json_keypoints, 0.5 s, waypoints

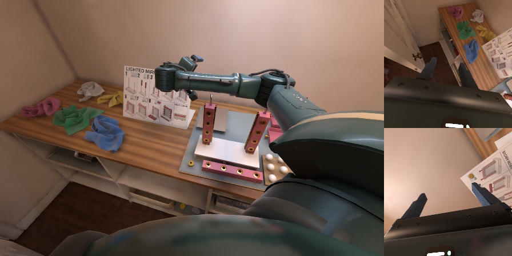R 583 -388 347, 52 -80 -30, 25 48 -84, 110. L 460 272 491, 70 6 -71, 9 -100 0, 54. Base. Head -35 44. Camera 96 -47 610, 59 -41 -70, -57 -82 0
{"right": {"points": [521.4, -291.8, 383.7, 567.3, -418.9, 401.9, 599.6, -356.8, 292.8]}, "left": {"points": [376.1, 264.4, 576.6, 463.5, 234.7, 491.5, 457.1, 308.6, 491.4]}, "base": [0.0, 0.0, 0.000], "head": [-0.611, 0.769]}

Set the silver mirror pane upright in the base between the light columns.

{"right": {"points": [561.6, -260.0, 340.4, 639.0, -369.0, 367.6, 593.7, -354.1, 247.0]}, "left": {"points": [376.2, 264.5, 576.7, 463.6, 234.7, 491.5, 457.2, 308.6, 491.4]}}
